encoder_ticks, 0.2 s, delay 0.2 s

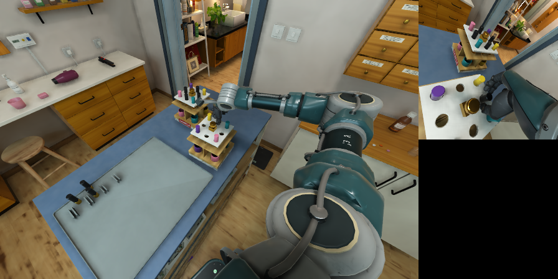R joints 68 80 -79 102 49 -61 67, 563 -449 206, -1 -1 -100, 84 -54 0, 30, tips 14 25 124, 24 69 125, 6 70 125, -10 40 62, -22 40 56. Torso joints 854. Base. Head -39 48. Camera 157 -56 713, 50 -42 -76, -63 -78 2
2825,2963,1144,3210,2602,1357,2807,30,14,25,124,24,69,125,6,70,125,-10,40,62,-22,40,56,854,0,0,2048,1603,2593

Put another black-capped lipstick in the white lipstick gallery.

2870,2970,1182,3222,2656,1287,2759,31,14,24,124,24,69,125,7,70,125,-10,41,65,-21,39,58,854,0,0,2048,1603,2594
